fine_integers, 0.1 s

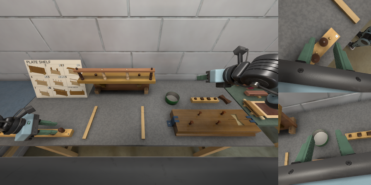R 506 -323 1116, 74 6 -67, 8 -100 0, 46. L 341 455 908, 27 -43 -86, -85 -53 0, 41. Base. Head 0 47. Camera 142 0 1399, 68 0 -73, 0 -100 0
50641,-32277,111635,-28338,-1106,-12684,4642,34075,45546,90768,24578,-13600,6751,4102,0,0,0,3,8199

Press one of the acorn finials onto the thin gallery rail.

50714,-32242,111568,-28343,-1136,-12669,4642,34075,45541,90758,24578,-13603,6744,4102,19,-1,-4,-1,8201
